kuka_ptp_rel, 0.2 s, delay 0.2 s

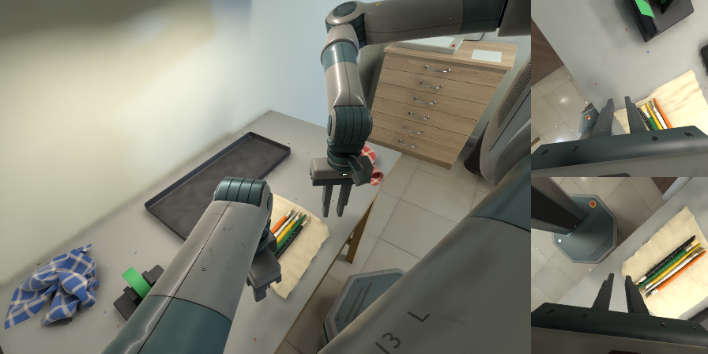R joints 80 -2 -112 117 -109 75 -6, 342 94 851, 0 0 -100, 78 63 0, 26. L joints 60 74 -91 134 63 -75 -50, 375 372 854, 0 1 -100, 92 -39 0, 26. Torso joints 776. Base. Camera 194 531 1378, 48 -56 -67, -79 -61 -5

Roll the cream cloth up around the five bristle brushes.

R: PTP_REL {A1 -1.19, A2 -0.66, A3 -0.79, A4 -2.01, A5 -0.85, A6 -0.63, A7 -0.81}
L: PTP_REL {A1 -1.51, A2 -2.25, A3 -1.78, A4 0.97, A5 -3.54, A6 -0.07, A7 -3.03}
